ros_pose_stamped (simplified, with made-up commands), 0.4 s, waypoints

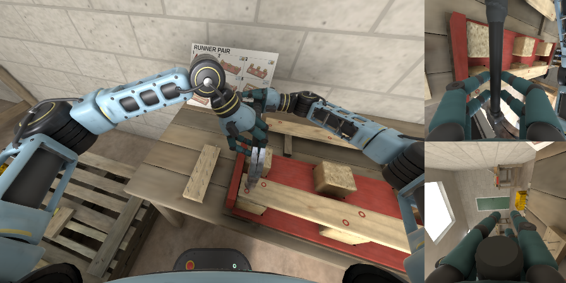R 602 -98 185, 20 98 -4, -5 -3 -100, 16, tips 19 2 136, 19 34 141, -19 26 141, -19 -27 141. L 384 -113 189, -14 -56 -82, -17 -80 58, 13, tips 19 15 130, 19 -14 131, -19 -14 131, -19 15 131. Base. Head 0 50. Camera 132 -1 515, 63 0 -77, 0 -100 0
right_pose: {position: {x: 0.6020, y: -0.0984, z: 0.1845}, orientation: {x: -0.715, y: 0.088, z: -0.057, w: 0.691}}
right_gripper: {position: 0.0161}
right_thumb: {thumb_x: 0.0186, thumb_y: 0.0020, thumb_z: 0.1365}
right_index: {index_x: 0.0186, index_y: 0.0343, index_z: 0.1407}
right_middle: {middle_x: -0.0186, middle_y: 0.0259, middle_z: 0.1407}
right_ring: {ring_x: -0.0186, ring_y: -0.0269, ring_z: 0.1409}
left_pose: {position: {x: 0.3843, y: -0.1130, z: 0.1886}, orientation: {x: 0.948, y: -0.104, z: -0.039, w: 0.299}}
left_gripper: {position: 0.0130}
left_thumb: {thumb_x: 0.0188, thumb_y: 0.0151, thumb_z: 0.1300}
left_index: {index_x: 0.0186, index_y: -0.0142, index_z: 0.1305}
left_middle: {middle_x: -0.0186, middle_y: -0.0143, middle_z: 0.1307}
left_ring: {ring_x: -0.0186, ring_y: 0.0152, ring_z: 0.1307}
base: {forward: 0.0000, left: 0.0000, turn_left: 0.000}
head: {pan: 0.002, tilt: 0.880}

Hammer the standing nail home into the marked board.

right_pose: {position: {x: 0.6017, y: -0.0984, z: 0.1840}, orientation: {x: -0.716, y: 0.095, z: -0.050, w: 0.690}}
right_gripper: {position: 0.1117}
right_thumb: {thumb_x: 0.0186, thumb_y: -0.0642, thumb_z: 0.1323}
right_index: {index_x: 0.0186, index_y: 0.0657, index_z: 0.1310}
right_middle: {middle_x: -0.0186, middle_y: 0.0655, middle_z: 0.1310}
right_ring: {ring_x: -0.0186, ring_y: -0.0665, ring_z: 0.1310}
left_pose: {position: {x: 0.3842, y: -0.1127, z: 0.1908}, orientation: {x: 0.947, y: -0.104, z: -0.039, w: 0.301}}
left_gripper: {position: 0.0000}
left_thumb: {thumb_x: 0.0188, thumb_y: -0.0096, thumb_z: 0.1169}
left_index: {index_x: 0.0186, index_y: 0.0205, index_z: 0.1087}
left_middle: {middle_x: -0.0186, middle_y: 0.0209, middle_z: 0.1077}
left_ring: {ring_x: -0.0186, ring_y: -0.0205, ring_z: 0.1081}
head: {pan: 0.000, tilt: 0.881}
